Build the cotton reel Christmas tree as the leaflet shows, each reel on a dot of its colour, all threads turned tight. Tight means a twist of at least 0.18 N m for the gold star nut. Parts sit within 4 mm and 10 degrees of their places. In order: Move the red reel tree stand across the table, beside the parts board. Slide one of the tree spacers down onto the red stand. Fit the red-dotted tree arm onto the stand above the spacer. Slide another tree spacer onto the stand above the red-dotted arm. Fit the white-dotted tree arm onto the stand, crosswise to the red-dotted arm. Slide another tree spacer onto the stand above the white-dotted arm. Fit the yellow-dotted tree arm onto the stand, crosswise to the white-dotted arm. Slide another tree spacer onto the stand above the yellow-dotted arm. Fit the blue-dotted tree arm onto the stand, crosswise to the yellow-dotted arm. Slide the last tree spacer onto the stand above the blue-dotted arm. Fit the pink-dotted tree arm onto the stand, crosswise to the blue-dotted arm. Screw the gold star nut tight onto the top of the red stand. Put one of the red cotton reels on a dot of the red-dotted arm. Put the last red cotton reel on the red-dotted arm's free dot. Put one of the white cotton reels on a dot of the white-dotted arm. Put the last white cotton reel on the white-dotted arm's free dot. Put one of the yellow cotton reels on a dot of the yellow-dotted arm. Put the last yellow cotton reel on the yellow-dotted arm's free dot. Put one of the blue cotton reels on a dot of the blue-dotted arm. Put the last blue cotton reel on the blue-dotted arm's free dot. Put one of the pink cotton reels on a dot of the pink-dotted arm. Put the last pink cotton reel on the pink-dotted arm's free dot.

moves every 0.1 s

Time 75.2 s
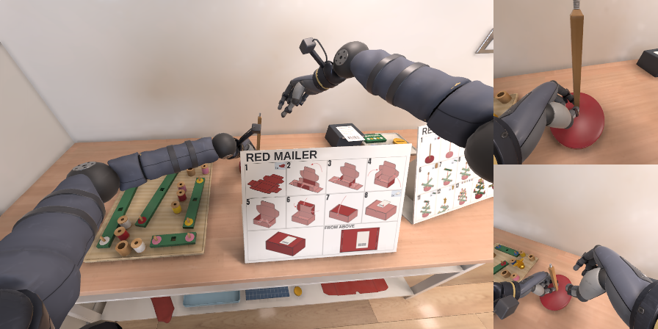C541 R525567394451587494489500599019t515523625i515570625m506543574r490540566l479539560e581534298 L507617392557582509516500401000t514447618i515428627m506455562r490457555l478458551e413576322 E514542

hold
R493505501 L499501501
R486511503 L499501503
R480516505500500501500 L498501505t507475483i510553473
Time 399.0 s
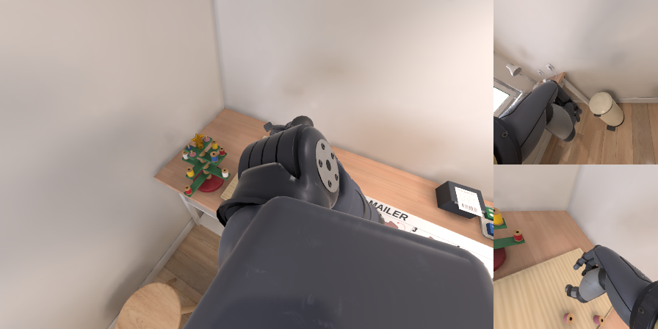C551 R525649395479598496486501599022t515521624i516573626m506544574r490540566l479539559e567610298 L397666159475597496596526512000t521456580i518452625m506457574r490460566l478461560e446570107 E429552

R548534520500490500500
R547537519500490500500
R545537519501489500500e497497525
R542535518501490499500e491501529
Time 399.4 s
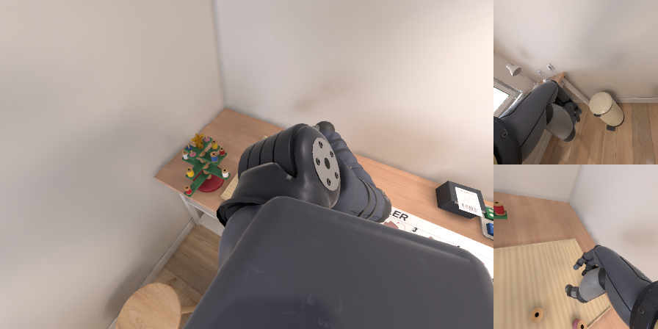C551 R546665404479598493470500595022t515521624i516573626m506544574r490540566l479539559e569605307 L397666159475597496596526511000t521456580i518452625m506457574r490460566l478461560e446570107 E429552

R538533516501491499500
R530528512500492499500
R521523508500494499500
R511514504
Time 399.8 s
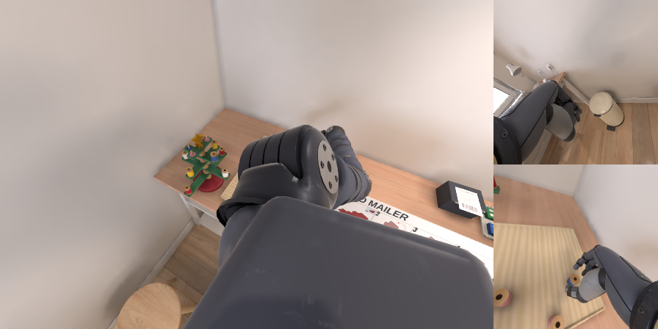C551 R560677410480598491459500591022t515521624i516573626m506544574r490540566l479539559e563605321 L397665158475597496596526511000t521456580i518452625m506457574r490460566l478461560e446569107 E429552

hold
R501500499
R501500499500500500500
hold
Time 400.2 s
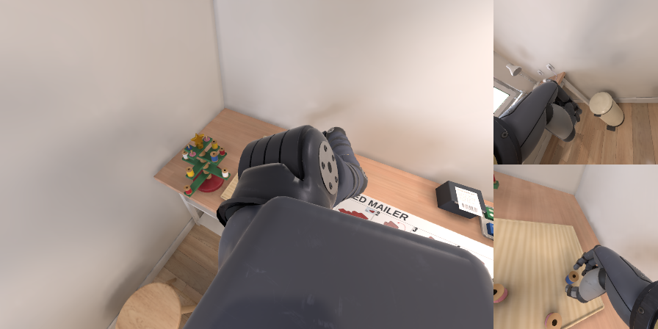C551 R561678410481598491459500591022t515521624i516573626m506544574r490540566l479539559e562605323 L397666159475597496596526512000t521456580i518452625m506457574r490460566l478461560e446569107 E429552

hold
hold
hold
R501507505
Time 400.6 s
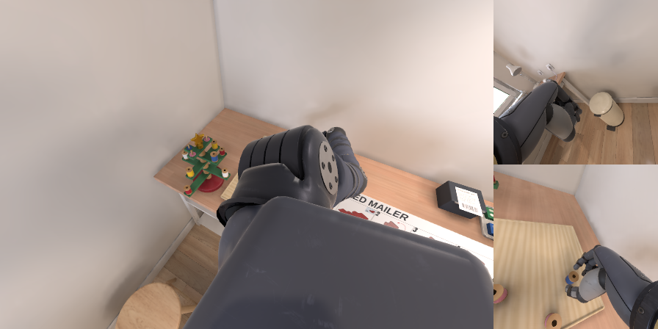C551 R561678410481598491459500591022t515521624i516573626m506544574r490540566l479539559e562605322 L397665159475597496596526511000t521456580i518452625m506457574r490460566l478461560e446569107 E429552

R502515510
R501517509
R500516504500499499500
R500509501
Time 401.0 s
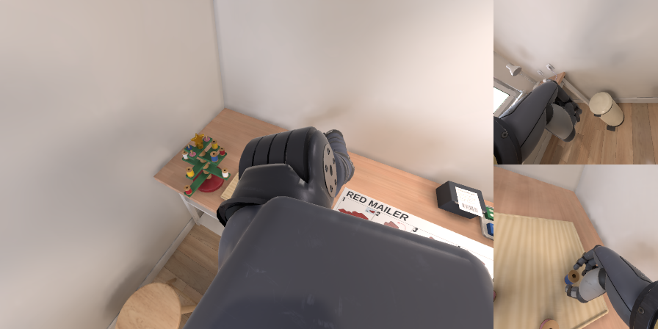C551 R561685413481598491458500591022t515521624i516573626m506544574r490540566l479539559e556604331 L397665158475597496596526511000t521456580i518452625m506457574r490460566l478461560e446569106 E429552

hold
hold
hold
R501500501t500504500i500495500
